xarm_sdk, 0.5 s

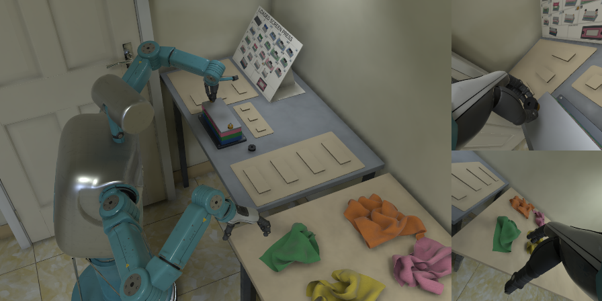R 474 -370 194, 0 0 -100, 100 0 0, 96, tips 15 -12 123, 21 106 124, 4 106 125. L 515 437 110, -1 0 -100, 14 -99 0, 25, tips 15 -27 124, 24 -68 125, 6 -67 124. Base. Camera 273 -1202 1318, 13 72 -68, 98 -20 -2
right.set_servo_cartesian([474.0, -370.4, 193.9, -180.0, 0.0, 90.0])
right.set_gripper_position(850)
right.move_thumb(15.0, -12.0, 123.1)
right.move_index(21.2, 105.6, 124.3)
right.move_middle(4.0, 106.3, 125.3)
left.set_servo_cartesian([514.7, 436.5, 110.5, -179.7, 0.3, 8.0])
left.set_gripper_position(224)
left.move_thumb(15.2, -27.3, 124.0)
left.move_index(23.8, -68.1, 125.0)
left.move_middle(5.6, -67.1, 124.3)
base.move(0.0, 0.0, 0.0)

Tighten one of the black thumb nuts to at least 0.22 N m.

right.set_servo_cartesian([474.0, -370.3, 194.0, -180.0, 0.0, 90.0])
left.set_servo_cartesian([514.4, 437.6, 110.6, -179.6, 0.3, -11.2])
left.set_gripper_position(92)
left.move_thumb(17.1, -44.3, 119.2)
left.move_index(22.5, -58.6, 123.1)
left.move_middle(5.5, -60.0, 122.0)
base.move(0.0, 0.2, 0.0)
